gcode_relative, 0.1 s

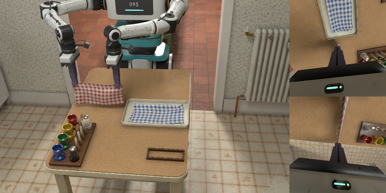R 565 -232 145, 5 1 -100, 100 0 4, 2. L 566 -19 145, 4 1 -100, 100 0 4, 2. Base. Camera 1868 350 1017, -80 -15 -58, -15 99 -5

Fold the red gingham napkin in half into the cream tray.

T1 G91 G1 X1.9 Y4.3 Z8.1 A0.0 B-0.5 C0.0 S0.0
T2 G91 G1 X1.3 Y4.7 Z8.5 A-0.1 B-0.8 C0.0 S0.0
